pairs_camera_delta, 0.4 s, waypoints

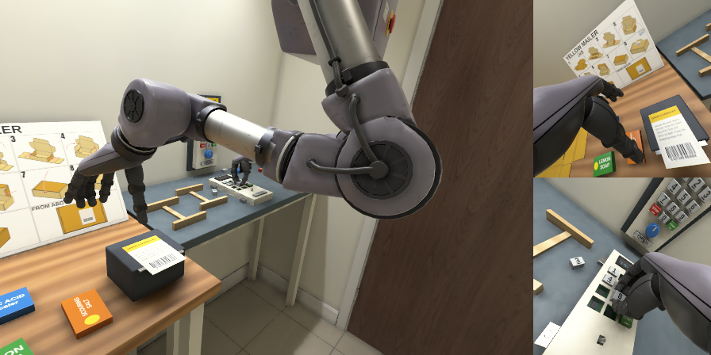R -108 14 1138, -12 95 29, -77 -28 57, 17, tips 15 30 124, 22 62 126, 5 62 125, -12 42 57, -28 39 52. L -270 55 517, -13 94 32, 89 26 -38, 96, tips 15 12 123, 26 -105 124, 5 -106 125, -16 -106 122, -40 -102 103. Base. Camera 443, 13 -94 -32

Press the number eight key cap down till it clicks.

R: position x=+0 y=+1 z=+0 grip=+9 thumb thumb_x=+0 thumb_y=-3 thumb_z=+0 index index_x=+1 index_y=+6 index_z=+0 middle middle_x=+0 middle_y=+7 middle_z=+0 ring ring_x=+0 ring_y=+0 ring_z=+0 little little_x=+0 little_y=+0 little_z=+0 | L: position x=+0 y=+0 z=+0 | base forward=+0 left=+0 turn_left=+0.0
